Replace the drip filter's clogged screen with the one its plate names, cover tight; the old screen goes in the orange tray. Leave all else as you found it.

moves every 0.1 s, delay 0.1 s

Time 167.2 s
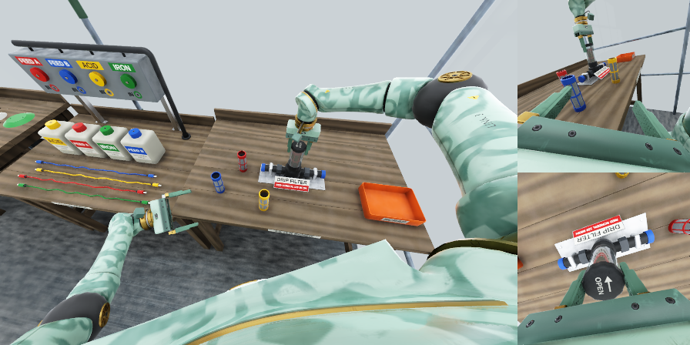C553 R538626370500600500402500517057e584542321 L440643319594507533527543414110e414605242

hold
R499500499500508501516
R500500499500518501500
R500500499500530500500
R500499499500541500500
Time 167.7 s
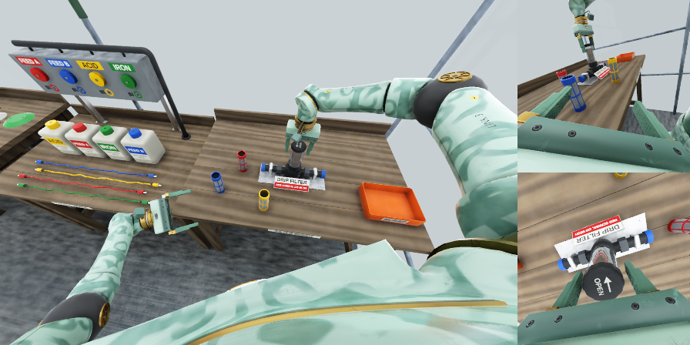C553 R538626370500600500406500534073e584543321 L440643319594507533527543414110e414605242

R500499500500548501500
R500500500500553501500
R500500500500554500500
R501500499500554500500
R500499500500554500500
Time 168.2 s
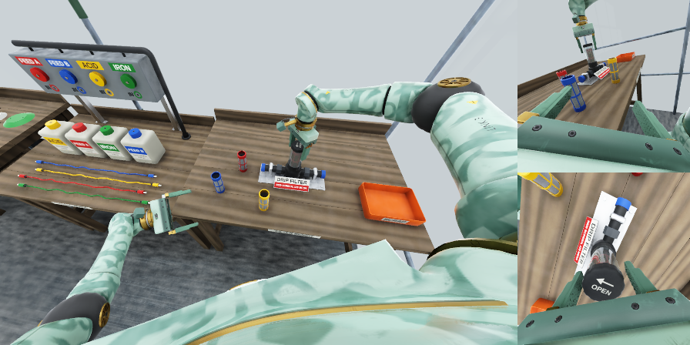C553 R538626370500600500465500593073e585545321 L440643319594507533527543414110e414605242

R500499500500554501500
R500500499500554500500
R500500500500554500500
R500500500500554500500
R501499499500554500500
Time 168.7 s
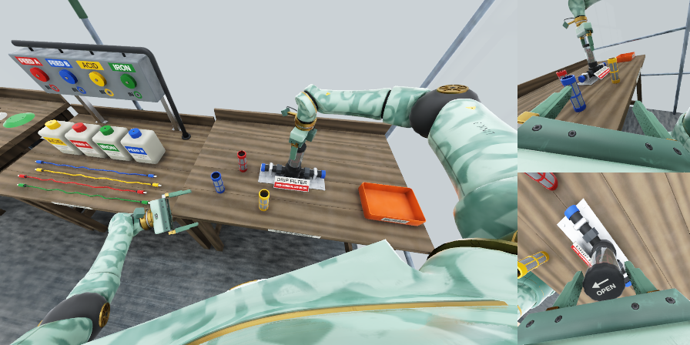C553 R538626370500600500563500578073e585548320 L440643319594507533527543414110e414605242

R500499500500554501500
R500500499500554501500
R500500500500554500500
R500500499500554500500
R500499499500554500500
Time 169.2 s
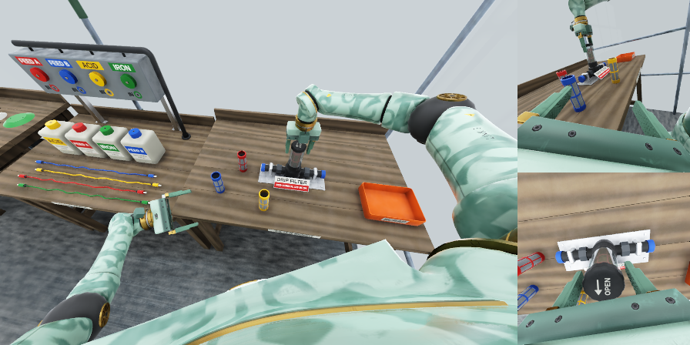C553 R538626370500600500599500485073e586551319 L440643319594507533527543414110e414605242

R500499499500554500500
R500500500500554500500
R500500500500555500500e499504500
R500499500500554500500
R499499499500554501500
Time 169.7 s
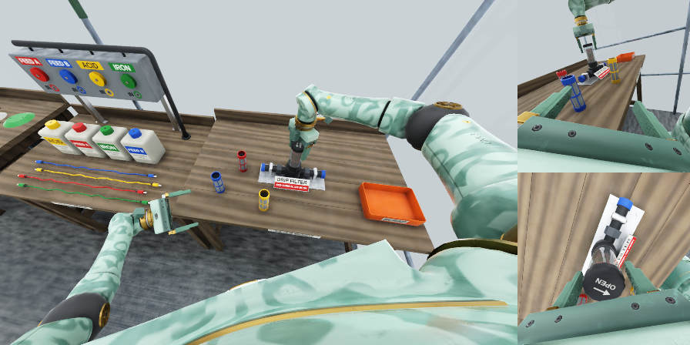C553 R538626370500600500536500407073e586554318 L440643319594507533527543414110e414605242

R500500499500551501500
R501500500500545500500
R500500500500535500500
R499500500500523500500
R500500499500512500500
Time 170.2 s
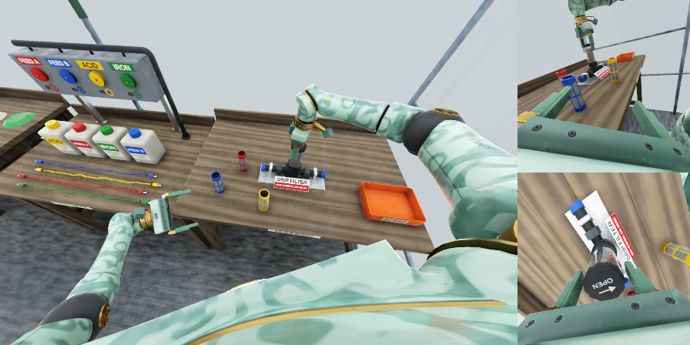C553 R538626370500600501451501413073e587558317 L440643319594507533527543414110e414605242

hold
hold
hold
R500499500500492500460
R500499500500482500460
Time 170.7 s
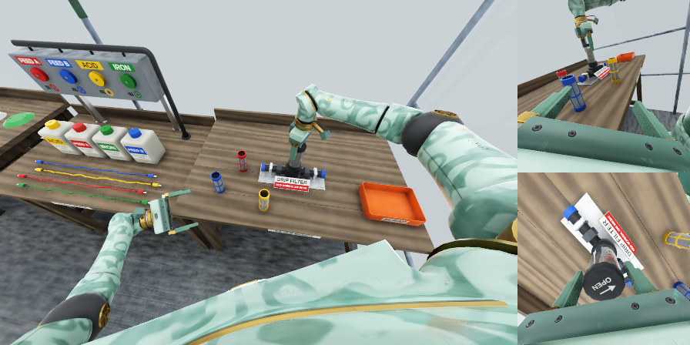C553 R538626370500600501443501418072e587558317 L440643319594507533527543414110e414605242

R500499499500470500460
R500499500500459500490
R501499500500452500490
R501499500500448500490
R501499500500446499500
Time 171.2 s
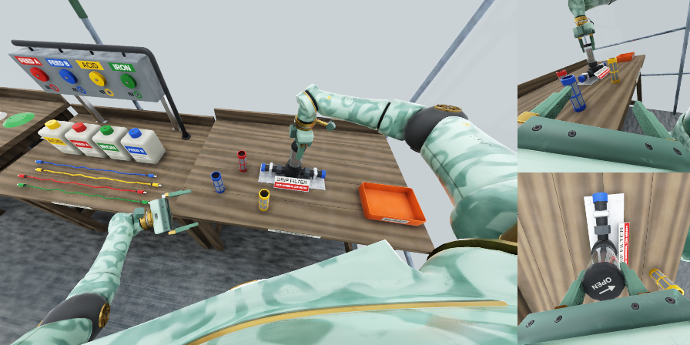C553 R538626370500600500512500401057e587556318 L440643319594507533527543414110e414605242

R501499500500446499500
R501499500500445499500
R501499500501446499500
R501499501501446499500
R500499501501446499500
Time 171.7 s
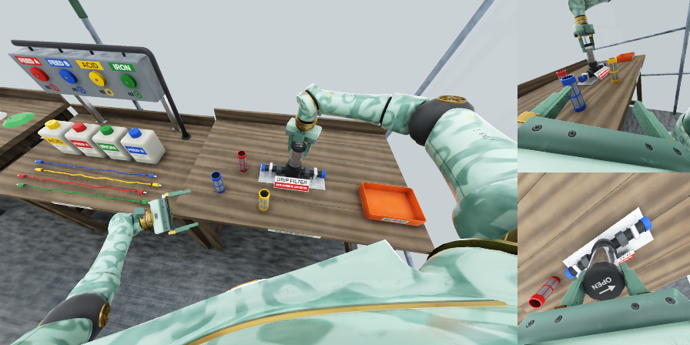C553 R538626369499600500592500460057e587552319 L440643319594507533527543414110e414605242

R500499501501446499500
R500499501501446500500
R500499501501445500500
R500499501502445500500
R500499501502445500500
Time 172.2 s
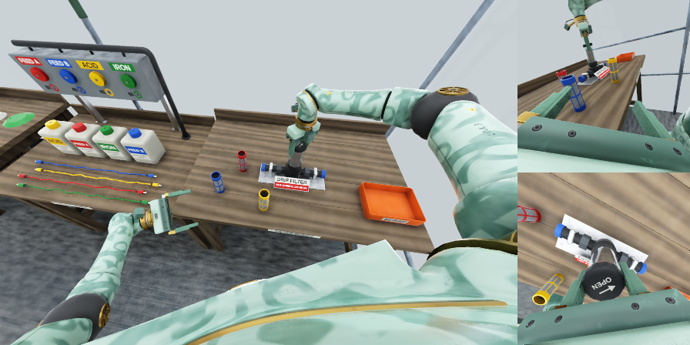C553 R538626369500600499574501568057e586548320 L440643319594507533527543414110e414605242

R500499501501446500500
R499499501501446500500
R499499500501446500500
R499498500501446500500
R499497500501446500500
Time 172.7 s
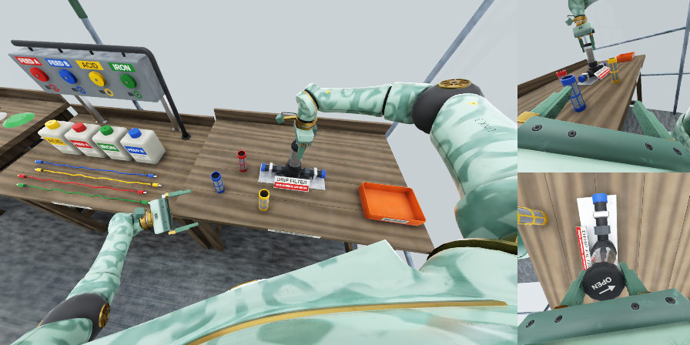C553 R538626369500600499489501599057e585545321 L440643319594507533527543414110e414605242

R499496500501445501500
R499495500501446501500
R499494500501449501500
R499494500501454501500
R499493500501465501500
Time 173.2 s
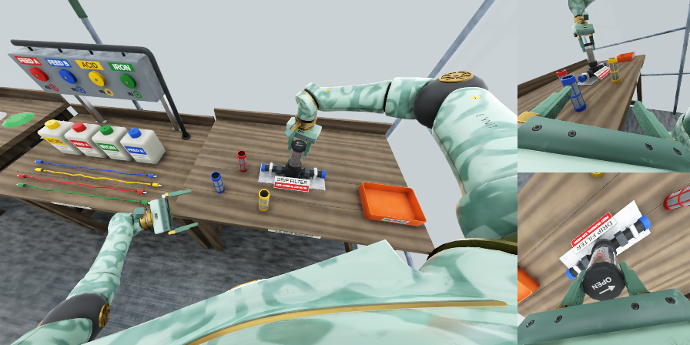C553 R538625369501600499407501536057e584542321 L440643319594508533527543414110e414605241

R500495499501477501500
R500499499500488501500
hold
hold
hold
R500489499500500500500
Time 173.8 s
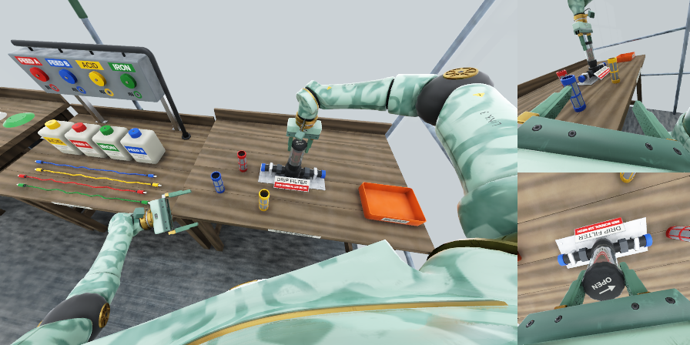C553 R538624370500600500401500515057e585541321 L440643319594507533527543414110e414605242

R500476499
R500458500
R500444498500501500500
R499440491500505500500
R498446481499512500500
